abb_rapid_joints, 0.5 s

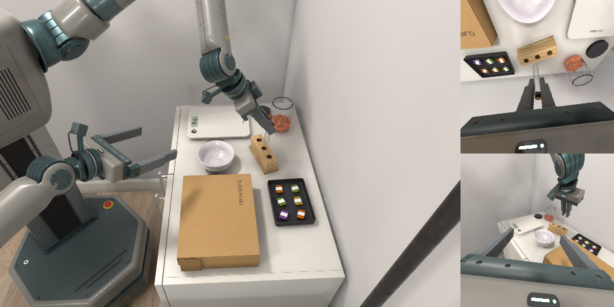R joints 75 18 -87 120 -120 27 18, 436 237 192, -4 94 -34, 100 5 0, 125. L joints -37 132 11 118 66 -56 116, 589 533 146, 36 44 -82, -77 64 0, 15. Torso joints 648. Camera 988 -70 765, -48 51 -71, 74 68 0
T_ROB_R: MoveAbsJ [75.2,18.3,-87.0,119.9,-120.1,26.7,17.9], vmax, fine, tool0;
T_ROB_R: g_MoveTo 125.5;
T_ROB_L: MoveAbsJ [-36.6,131.9,10.9,118.0,66.2,-56.0,116.1], vmax, fine, tool0;
T_ROB_L: g_MoveTo 15.2;
Set_torso [648.1];

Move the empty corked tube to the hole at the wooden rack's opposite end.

T_ROB_R: MoveAbsJ [75.1,18.2,-87.0,120.0,-120.3,26.8,18.0], vmax, fine, tool0;
T_ROB_L: MoveAbsJ [-44.2,132.3,16.9,114.5,64.4,-56.8,117.7], vmax, fine, tool0;
T_ROB_L: g_MoveTo 11.5;
